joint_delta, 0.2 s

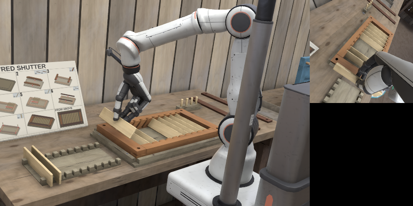R joints -26 1 115 -33 79 99, 478 187 147, 3 46 -89, -1 -89 -46, 4, tips 22 54 176, 33 79 178, 9 79 178, -14 60 80, -31 60 72. Torso joints 465. Base. Camera -679 1062 725, 70 -63 -33, -64 -76 11

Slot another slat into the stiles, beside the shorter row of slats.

R587465538532468423496t501510497i500496499m500496498r500500500l501500500 B500500500
